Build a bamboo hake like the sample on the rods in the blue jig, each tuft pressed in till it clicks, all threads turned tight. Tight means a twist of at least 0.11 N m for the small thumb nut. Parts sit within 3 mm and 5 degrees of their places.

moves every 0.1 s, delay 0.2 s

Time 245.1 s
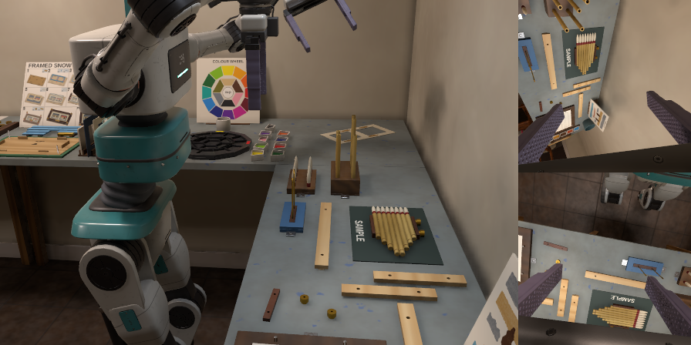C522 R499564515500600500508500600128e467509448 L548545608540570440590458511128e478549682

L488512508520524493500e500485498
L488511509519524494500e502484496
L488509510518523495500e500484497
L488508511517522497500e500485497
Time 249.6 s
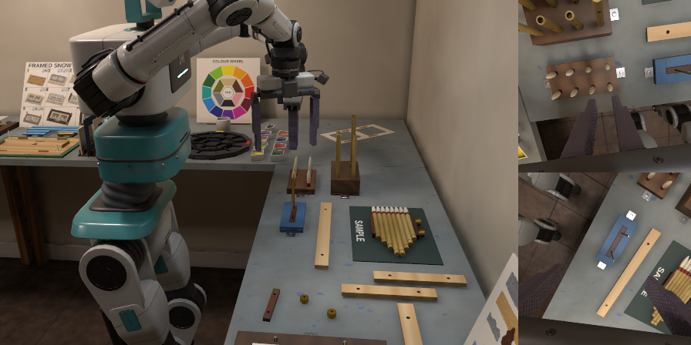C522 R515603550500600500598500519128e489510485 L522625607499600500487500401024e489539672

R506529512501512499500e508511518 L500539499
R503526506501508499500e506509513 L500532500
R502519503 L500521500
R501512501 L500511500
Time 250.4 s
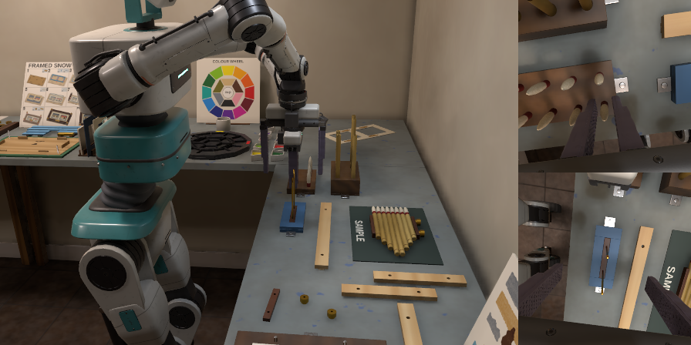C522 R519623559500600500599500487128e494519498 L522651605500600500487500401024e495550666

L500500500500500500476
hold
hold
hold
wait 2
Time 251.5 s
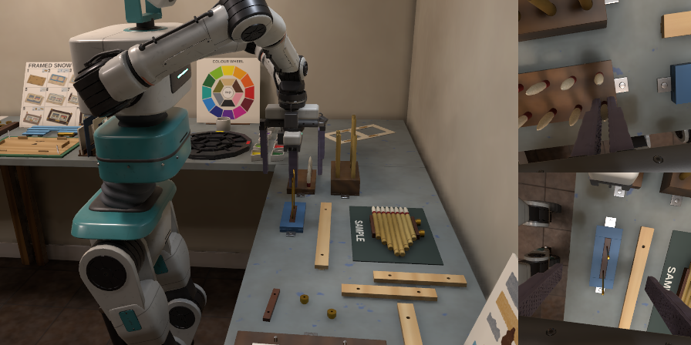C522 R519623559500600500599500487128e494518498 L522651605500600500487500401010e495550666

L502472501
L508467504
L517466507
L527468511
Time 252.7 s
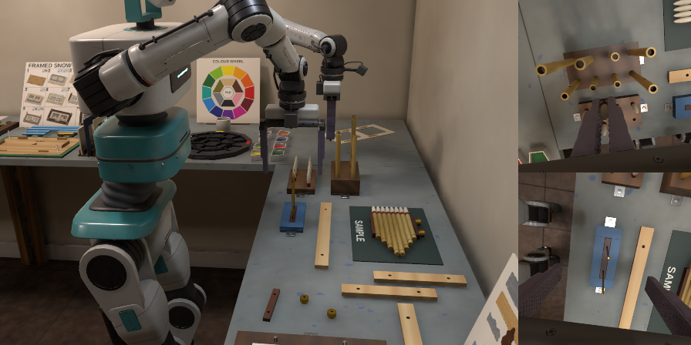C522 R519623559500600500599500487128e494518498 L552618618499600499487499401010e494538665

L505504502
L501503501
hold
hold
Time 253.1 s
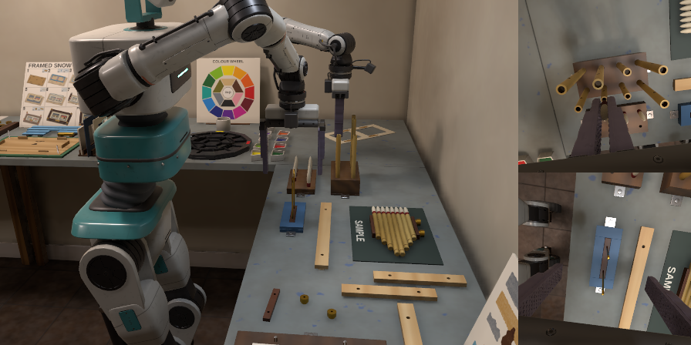C522 R519623559500600500599500487128e494518498 L557618621500600500487500401010e496539663

L500503500
L500506500
L500508500
L500509500
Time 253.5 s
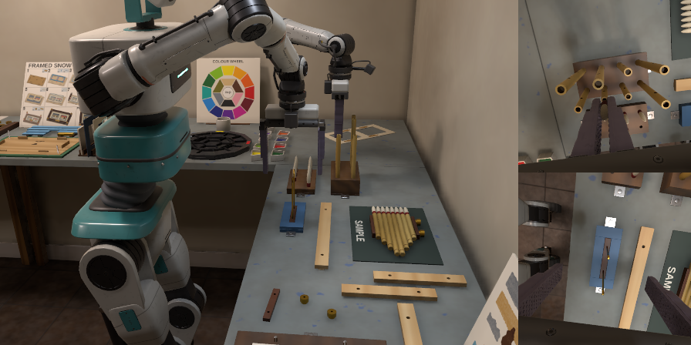C522 R519623559500600500599500487128e494518498 L557619621500600500487500401010e496539663

L500510500
L500510500
L500509500
L499510501500500500500
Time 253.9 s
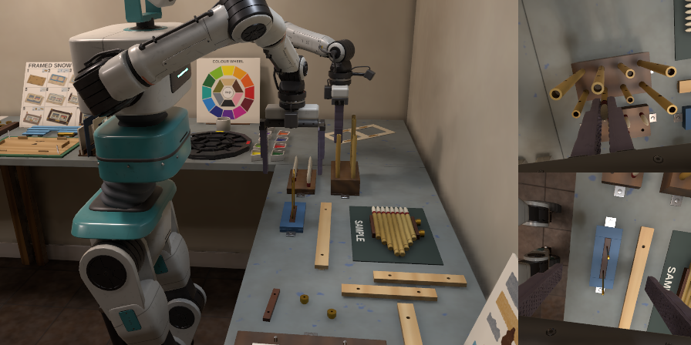C522 R519623559500600500599500487128e494518498 L557623621500600500487500401010e496541663

L499511501
hold
hold
R501496500500500500460 L499502501
R502492500500500500460 L499493501
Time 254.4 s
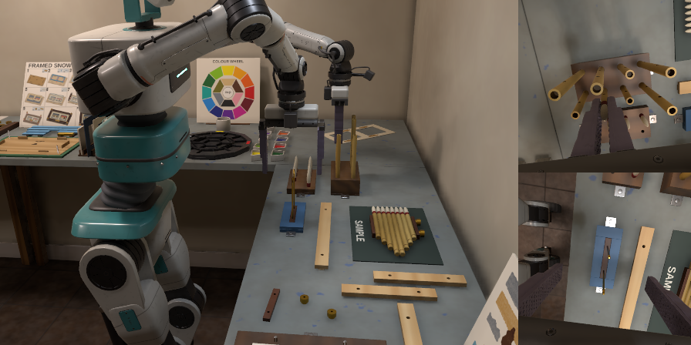C522 R519623559500600500599500487128e494518498 L557623621501600500488500401010e497541663

R502487501501502499460 L500482500
R502482501502503497500 L500472499e498486499
R503480501504505494500 L500467500e497484499
R504480502506507492460 L500464500e497485499
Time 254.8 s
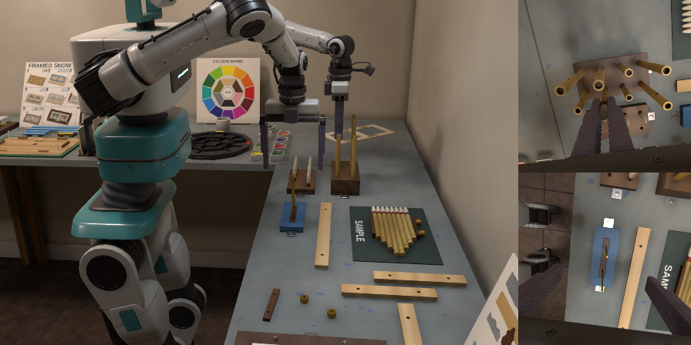C522 R519618559502600501599499485118e493517497 L557618621500600500488500401010e496540664

R506481504508509490460 L500458500e497483498
R507484504508510488460 L500453499
R507485503509511488476 L499453497500499501500
R507484503509511488500 L498457494498497503500
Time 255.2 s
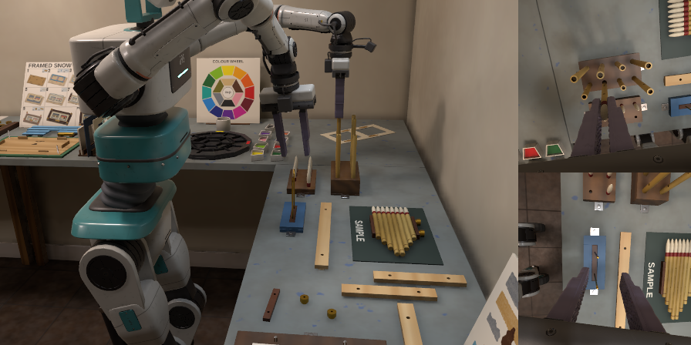C522 R522610560516598511596488473038e488508492 L557600621500600500488500401010e494533663

R508484503509511487500 L496469486495494507500
R508484503509511487500 L492484477492491511500
R508484502509511488500 L490496469490488515500
R507484502509511488500e482484509 L489502463488485517500
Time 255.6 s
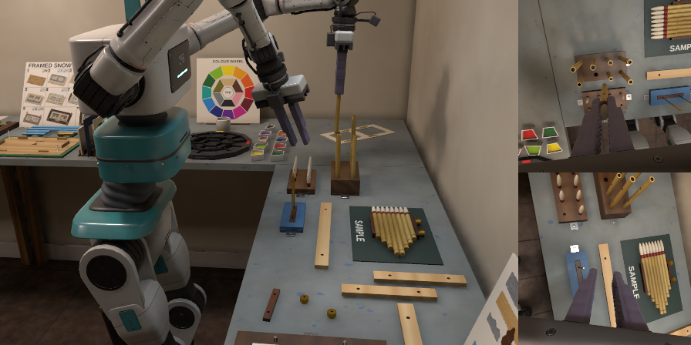C522 R525603562537591520586475455024e479497492 L555584616493600494495493400010e495527659

R506484502509511488500e495497495 L489504461487484517500
R508483502509511488500e502503490 L489504461487485517500
R509486502508510489500e504504495 L489503461487485518500
R510490503508509490500e507505500 L490502462487485518500
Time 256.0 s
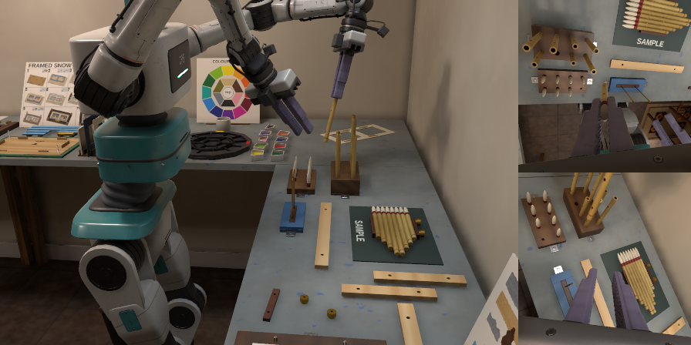C522 R528595563556579524572468438024e472490495 L551585600473592471521476405010e501531651

R512496504506507492500 L492502464487485516500
R514502504504504495500 L493502467489486515500
R515508505502502497500 L494501476492490512500
R515513504 L496500484494494507500e500505502
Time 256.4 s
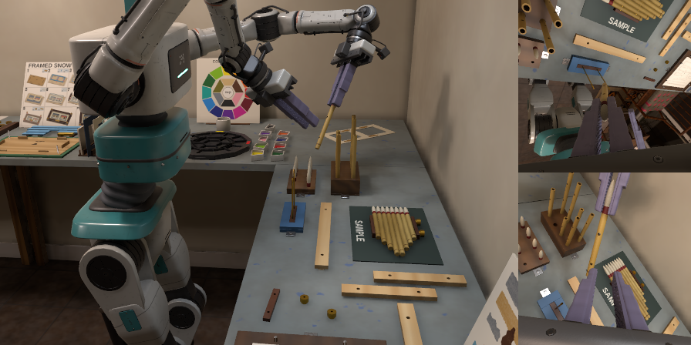C522 R532592564569568525560467427024e475493494 L547586583461575447548467419010e505539648

R513512504 L498500493497497503500
R510509503
R506506502
R504504501
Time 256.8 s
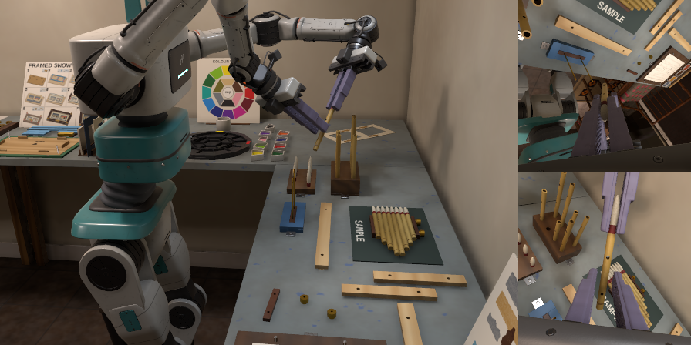C522 R538597566570567525558467426024e481498497 L546586577459567438558467426010e505542648

L500500500500500500500
hold
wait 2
R500500500500500500476
hold
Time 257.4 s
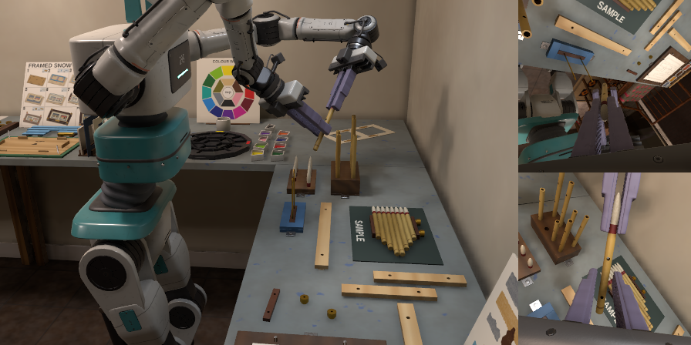C522 R540598567570567525558467426024e482500497 L546586577459567438558467426010e505542648

hold
hold
hold
hold
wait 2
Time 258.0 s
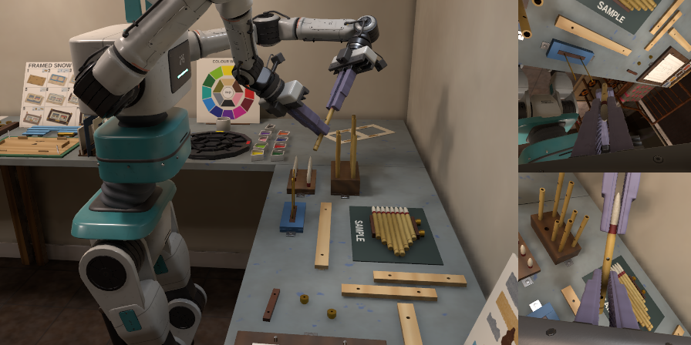C522 R540598567570567525558467426011e482500497 L546586577459567438558467426010e505542648

L500500500500500500514
hold
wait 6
R498503497 L503496504
R496506495e501501499 L506491510
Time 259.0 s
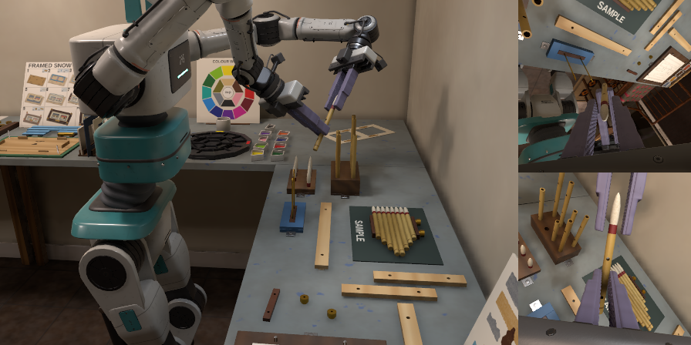C522 R540598567570567525558467426011e482500497 L546586577459567438558467426024e505542648

R492510492499498502500e500500497 L508491518501502497500
R489514491496496505500 L507497526503504495500
R487515492493492510500 L502510532506507492500
R486514494490489513500e494494496 L496524536509510488500
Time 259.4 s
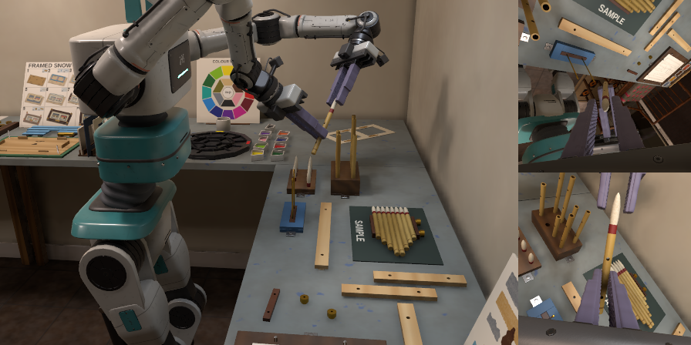C522 R538601565569568525559467427011e483500496 L548583581459568439556466425024e505541648

R486512497489487515500e497498494 L492532537510512486500
R486512498489487516500e501502496 L491536537511513486500
R486511498488486516500e511513489 L491537537511513486500
R484511498487485517500e519525483 L491537537511513485500
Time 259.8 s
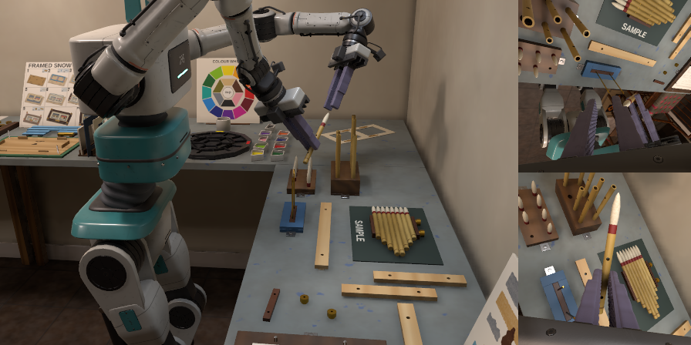C522 R532607562552582524575469442011e481499495 L547592597464581454540468414024e501539655

R483511496487485518500 L492538537511513485500
R483511496488484518500 L492538538511513485500
R484511497489485517500 L491537538511513485500
R486512497489487515500 L492536537511513486500
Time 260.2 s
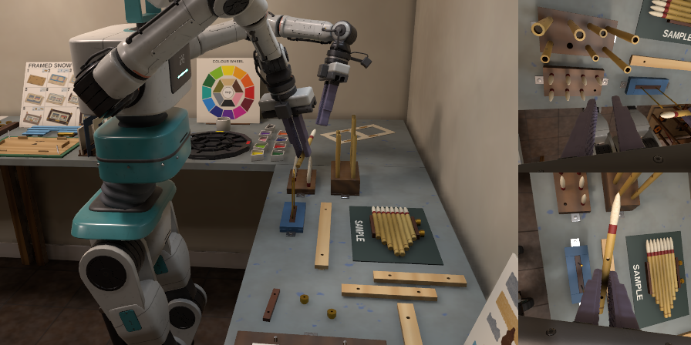C522 R526612560525596515592481465011e488508490 L542609613476594475515479403024e493540667

R490513497492491510500 L493538532510511488500e482505518
R494514498495494506500 L495541525508509490500
R497513498 L497542515505506493500
R500509499 L498544508
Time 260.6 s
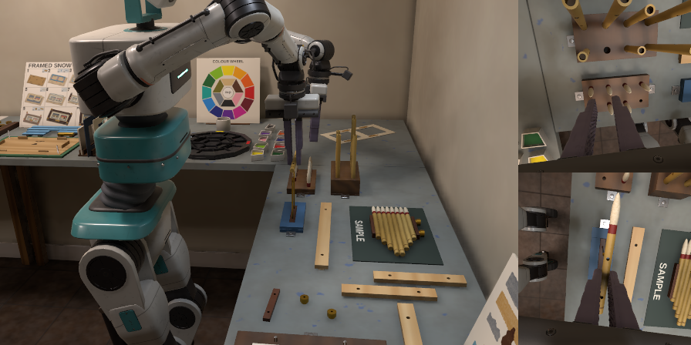C522 R520617559502600502599498485011e494517494 L538626629494600495493494400024e484543677

R500505500 L499539503
L500532500500500499500
L501522500
L500512500
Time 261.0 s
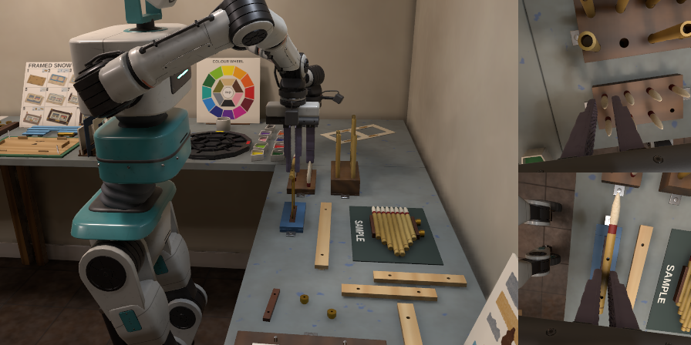C522 R519621558500600500599500487011e495520496 L537644633499600500488499401024e483549678

L500505500500500500500
hold
hold
R501501500 L500500500500500500476
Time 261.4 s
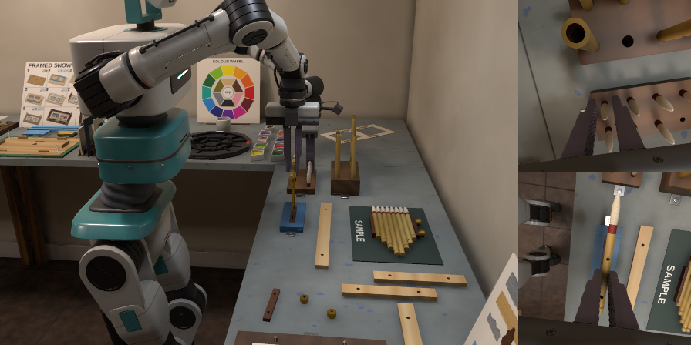C522 R519621558500600500599500487011e495520496 L537651633500600500488500401024e484552677

R501502500
R500504500
R500506500
R500509500
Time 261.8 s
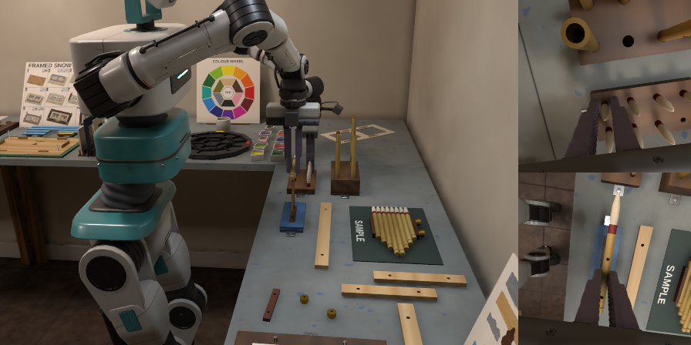C522 R519622558500600500599500487011e495520496 L537651633500600500488500401011e484552677

R500510500
R500508500
R500505500
R500503500
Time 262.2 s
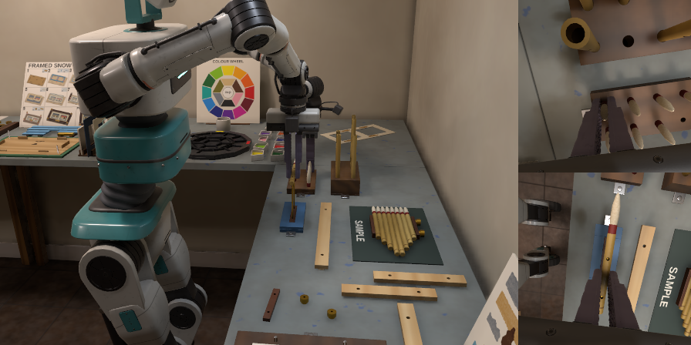C522 R519626558500600499599500487011e496522496 L537651633500600500488500401010e484552677

hold
hold
hold
R500509500 L500496500
R500520500 L500490500
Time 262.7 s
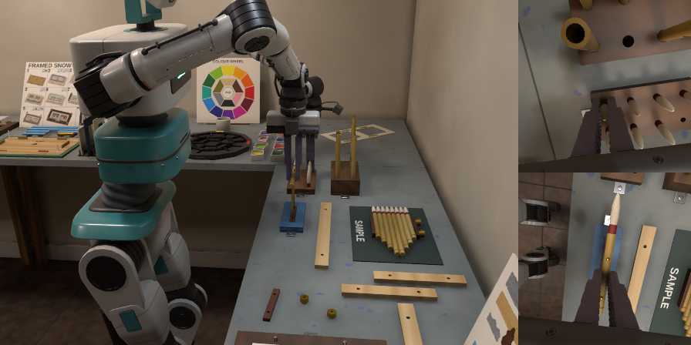C522 R519627558500600500599500487011e496523497 L537651633500600500488500401010e484552677

R500532500 L501480499
R500539501e507520511 L502470499e496487503
R500540500e506521511 L507462499e499484501
R500535500 L513457498
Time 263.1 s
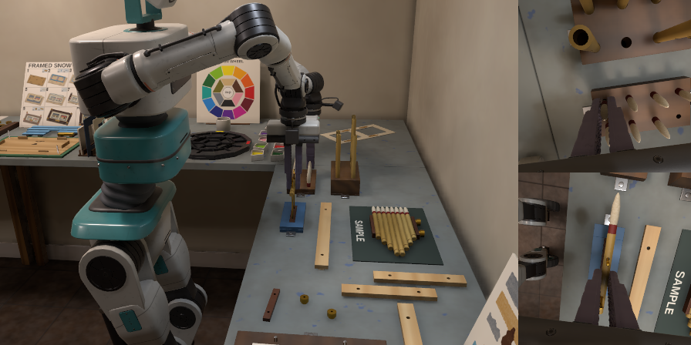C522 R519635558500600500599500487011e498528498 L537646633500600500488500401010e483550678

R500525500 L521457496
R500513500e503513500 L527459496
R501505500e502508498 L530460495
Re500501498 L529462495
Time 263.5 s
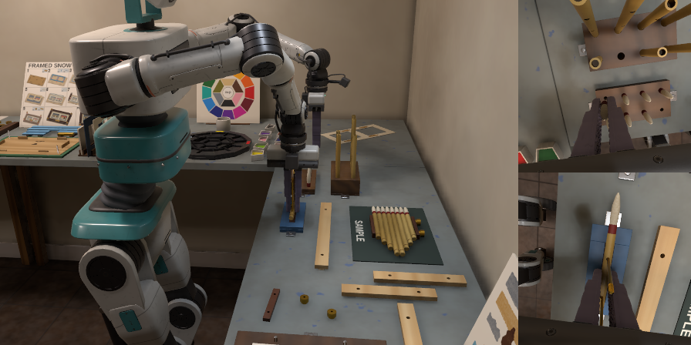C522 R519650558500600500599500487011e500537503 L543628633500600500488500401010e484544677

L524472496
L518483497
L511495499
L504502500
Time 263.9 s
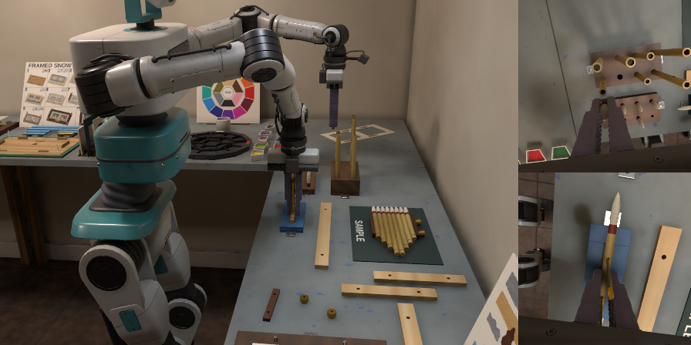C522 R519652558500600500599500487011e501539502 L555612631500600500488500401010e491538669

L501503500
hold
L500501500
hold
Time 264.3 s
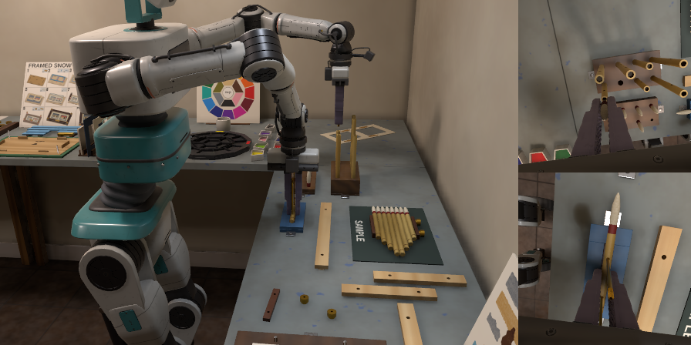C522 R519652559500600500599500487011e501539502 L558611631500600500488500401010e493538667

hold
hold
R500500500500500500513 L500503500
L500506500
L499508501
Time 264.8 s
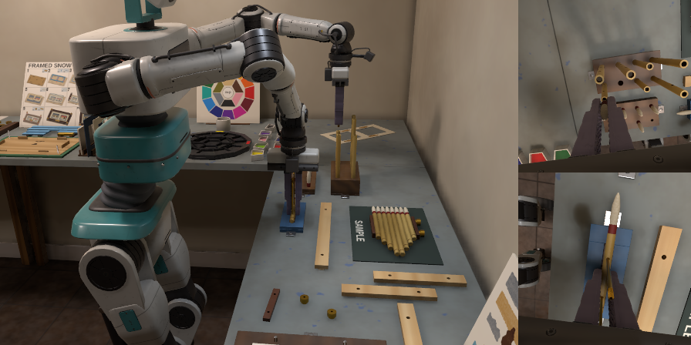C522 R519652558500600500599500487011e501538502 L558612631500600500488500401010e493538667

L499509501
L500511500
L500511500
L500509500
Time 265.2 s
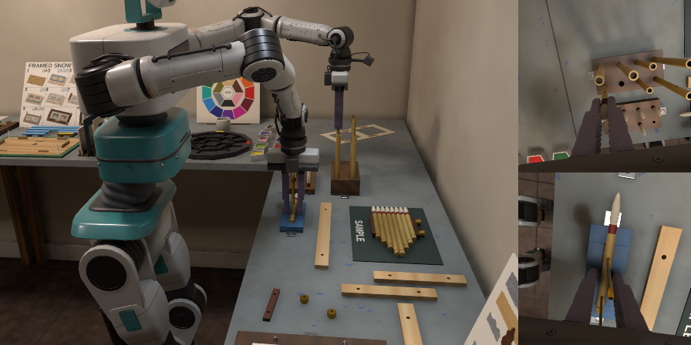C522 R519652559500600500599500487024e501539502 L558615631500600500488500401010e493539667

L500509500
R500501500
hold
hold
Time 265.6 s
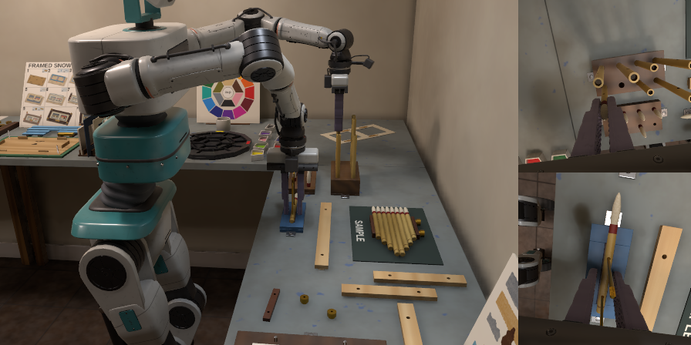C522 R519651558500600500599500487024e501538502 L558617631501600500488500401010e493540667

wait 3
R502500501
hold
hold
R501501500
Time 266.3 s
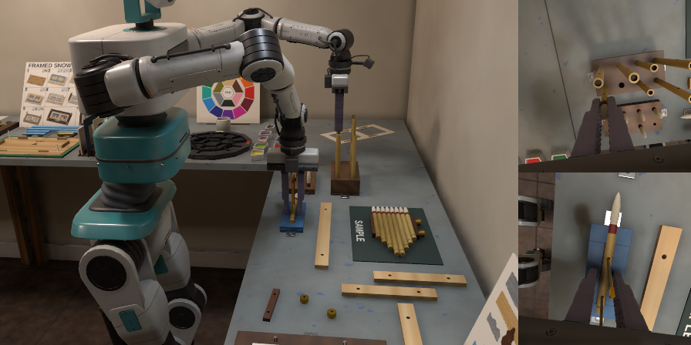C522 R519651558500600500599500487024e501539502 L558617631501600500488500401010e493540667

hold
R501499500 L499508501
R501492500 L499501501
R501483500 L500491501
R500469500 L500479500
R500455500 L500469499
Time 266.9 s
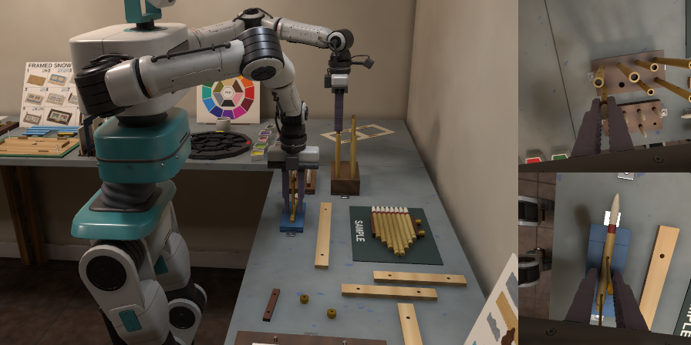C522 R519649558500600500599500487024e500538501 L558616631500600500488500401010e493540667

R499449500 L500464499e498483497
R500449501501501500500 L500461498500499501500
R503453502503504496500 L497463489497497504500
R505460503506507492500e485469486 L493469478494493508500
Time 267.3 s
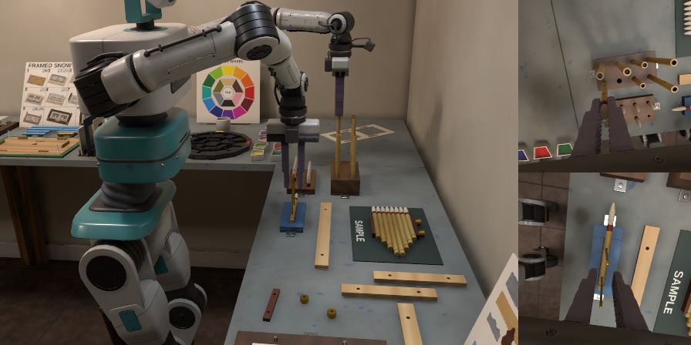C522 R519629559500600500599500487024e498527497 L558602631500600500488500401010e492535667

R508467504509511488500 L490480466491489513500
R510472504511514484500 L488490456488486517500
R511474505513515482500 L486496451487484519500
R510474505514516482500 L486496449486483519500
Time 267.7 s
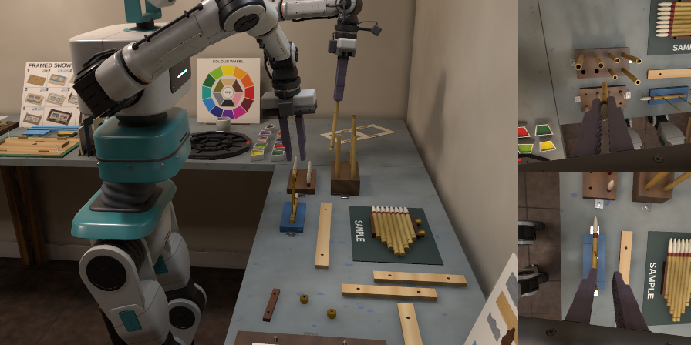C522 R522612560516598510595487473024e491513490 L555590619486598487502487401010e496531661

R510473505514516482500 L487495449486483519500
R510473504513516482500 L487495450486484518500e509512487
R510475503513516483500 L488495451486484518500e507512491
R511477503512515484500 L490494455487485517500
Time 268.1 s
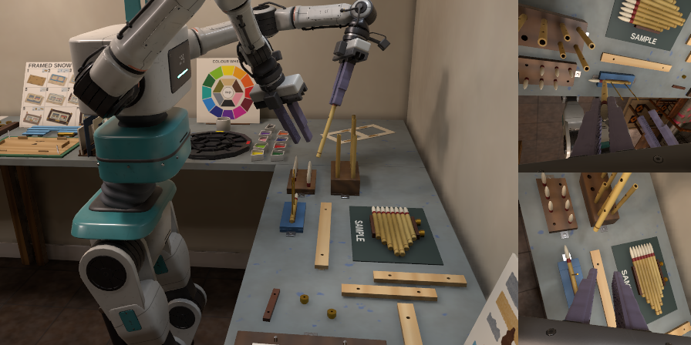C522 R527600562546586523580471447024e480498489 L550588596466585461533472410010e503536651

R516486505510512487500 L494495466490489512500
R519498506508508490500 L496497479494493508500
R521509506504505495500e516515510 L498499490497496504500
R520515506e515514511
